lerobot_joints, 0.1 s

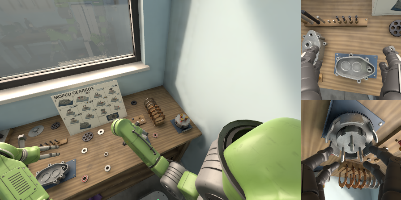R joints -27 -14 45 83 98 139 112, 471 -123 85, 24 -39 -89, 85 52 0, 73, tips 18 -44 147, 18 45 147, -18 35 146, -18 -35 146. L joints 26 -27 78 66 145 113 -152, 512 394 165, 40 14 -91, 3 -99 -15, 126, tips 18 74 147, 18 -74 147, -18 -74 147, -18 74 147. Torso joints 785. Base. Camera 106 -32 774, 64 -28 -72, -41 -91 0
{"right_j1.pos": -27.4, "right_j2.pos": -14.0, "right_j3.pos": 44.5, "right_j4.pos": 82.9, "right_j5.pos": 98.0, "right_j6.pos": 139.3, "right_j7.pos": 112.2, "right_grip.pos": 58, "right_thumb_x.pos": 18.4, "right_thumb_y.pos": -43.8, "right_thumb_z.pos": 146.7, "right_index_x.pos": 18.4, "right_index_y.pos": 45.0, "right_index_z.pos": 146.9, "right_middle_x.pos": -18.4, "right_middle_y.pos": 34.9, "right_middle_z.pos": 145.8, "right_ring_x.pos": -18.4, "right_ring_y.pos": -34.6, "right_ring_z.pos": 146.1, "left_j1.pos": 25.7, "left_j2.pos": -26.6, "left_j3.pos": 78.4, "left_j4.pos": 65.6, "left_j5.pos": 145.3, "left_j6.pos": 113.0, "left_j7.pos": -152.3, "left_grip.pos": 100, "left_thumb_x.pos": 18.4, "left_thumb_y.pos": 74.0, "left_thumb_z.pos": 146.6, "left_index_x.pos": 18.4, "left_index_y.pos": -74.1, "left_index_z.pos": 146.5, "left_middle_x.pos": -18.4, "left_middle_y.pos": -74.1, "left_middle_z.pos": 146.5, "left_ring_x.pos": -18.4, "left_ring_y.pos": 74.1, "left_ring_z.pos": 146.5, "t1.pos": 785.3, "forward.pos": 0.0, "left.pos": 0.0, "turn_left.pos": 0.0}

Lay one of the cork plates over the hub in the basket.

{"right_j1.pos": -24.3, "right_j2.pos": -16.9, "right_j3.pos": 52.4, "right_j4.pos": 81.1, "right_j5.pos": 95.3, "right_j6.pos": 142.9, "right_j7.pos": 96.1, "right_grip.pos": 81, "right_thumb_x.pos": 18.4, "right_thumb_y.pos": -59.8, "right_thumb_z.pos": 146.7, "right_index_x.pos": 18.4, "right_index_y.pos": 62.0, "right_index_z.pos": 146.9, "right_middle_x.pos": -18.4, "right_middle_y.pos": 56.9, "right_middle_z.pos": 146.8, "right_ring_x.pos": -18.4, "right_ring_y.pos": -57.6, "right_ring_z.pos": 147.1, "left_j1.pos": 25.6, "left_j2.pos": -26.6, "left_j3.pos": 78.4, "left_j4.pos": 65.7, "left_j5.pos": 145.3, "left_j6.pos": 113.0, "left_j7.pos": -152.3, "left_grip.pos": 100, "left_thumb_x.pos": 18.4, "left_thumb_y.pos": 74.0, "left_thumb_z.pos": 146.6, "left_index_x.pos": 18.4, "left_index_y.pos": -74.1, "left_index_z.pos": 146.5, "left_middle_x.pos": -18.4, "left_middle_y.pos": -74.1, "left_middle_z.pos": 146.5, "left_ring_x.pos": -18.4, "left_ring_y.pos": 74.1, "left_ring_z.pos": 146.5, "t1.pos": 785.3, "forward.pos": 0.0, "left.pos": -0.2, "turn_left.pos": 0.0}
